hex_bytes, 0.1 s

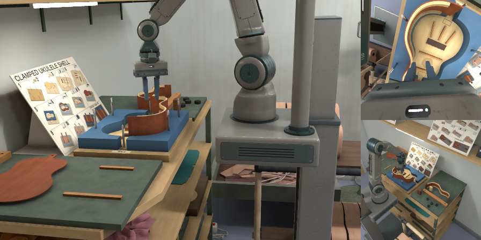R -110 313 1361, -1 100 0, -97 -1 -26, 25. Base. Camera 1346, -1 28 96, 100 4 0

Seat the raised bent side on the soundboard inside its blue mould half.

83E7BA83281180A7B0C64800800800
